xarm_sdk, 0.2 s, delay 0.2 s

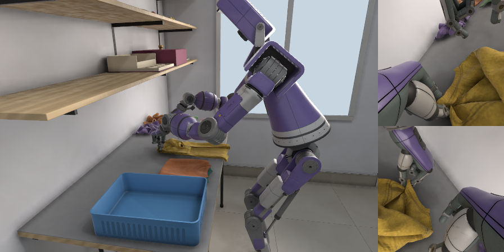R 563 -164 76, 8 1 -100, 85 53 8, 26, tips 15 18 124, 15 75 125, 7 44 74, -10 40 66. L 593 -14 29, 10 0 -99, -81 58 -9, 0, tips 15 -37 126, 17 -52 126, 6 -45 62, -10 -43 55. Base. Camera 160 1167 569, 21 -93 -32, -98 -21 -3
right.set_servo_cartesian([563.2, -164.5, 75.9, 175.7, 2.3, 121.8])
right.set_gripper_position(231)
right.move_thumb(14.8, 18.2, 124.0)
right.move_index(15.3, 74.7, 125.5)
right.move_middle(6.5, 43.8, 74.2)
right.move_ring(-9.9, 40.2, 66.1)
left.set_servo_cartesian([593.1, -13.7, 29.1, -175.0, 3.2, -125.4])
left.set_gripper_position(0)
left.move_thumb(14.7, -36.9, 125.7)
left.move_index(16.9, -52.4, 125.9)
left.move_middle(6.3, -45.1, 62.4)
left.move_ring(-9.9, -42.8, 55.4)
base.move(0.0, 0.0, 0.0)

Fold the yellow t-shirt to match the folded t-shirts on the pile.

right.set_servo_cartesian([577.4, -150.7, 64.6, 174.4, 2.4, 114.1])
right.set_gripper_position(232)
right.move_thumb(14.9, 18.0, 124.0)
right.move_index(15.4, 74.5, 125.5)
right.move_middle(6.1, 43.8, 73.9)
right.move_ring(-9.9, 40.2, 66.2)
left.set_servo_cartesian([593.9, -13.6, 29.1, -174.2, 2.7, -117.1])
left.move_thumb(17.1, -61.0, 115.9)
left.move_index(20.6, -29.4, 115.5)
left.move_middle(6.4, -45.2, 62.3)
left.move_ring(-9.9, -42.9, 55.3)
